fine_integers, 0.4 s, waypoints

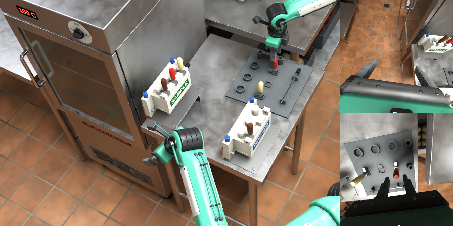R 629 -234 960, 1 0 -100, 18 -98 0, 38. L 611 443 1167, 64 0 -77, 0 -100 0, 110. Camera -56 895 2398, 47 -37 -80, -75 -64 -15
62885,-23362,96037,-31251,-2849,-85,3774,61108,44277,116651,29521,74,10711,11000

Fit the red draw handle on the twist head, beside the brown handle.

62925,-23388,91586,-31340,-2846,-40,3774,61139,44263,116632,29520,71,10705,11000
